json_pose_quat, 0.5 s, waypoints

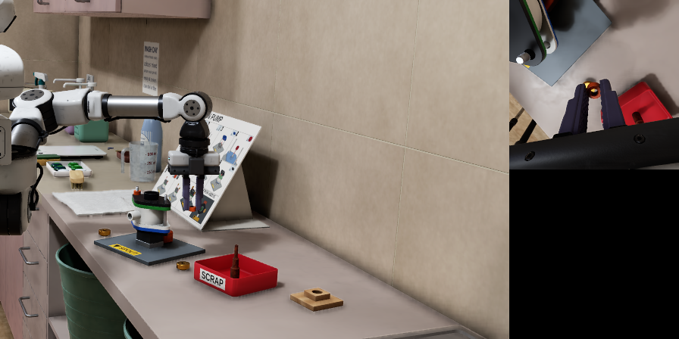R 685 94 1047, 1 0 -100, 96 -29 1, 16. Base. Camera -60 -1390 1434, 51 84 -18, 86 -51 6
{"arm": {"position": [0.685, 0.094, 1.047], "rotation": [0.005, 0.802, 0.597, 0.003], "gripper": 0.016}, "base": [0.000, 0.000, 0.000]}

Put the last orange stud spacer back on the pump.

{"arm": {"position": [0.657, 0.149, 1.089], "rotation": [0.004, 0.886, 0.465, 0.003], "gripper": 0.000}}
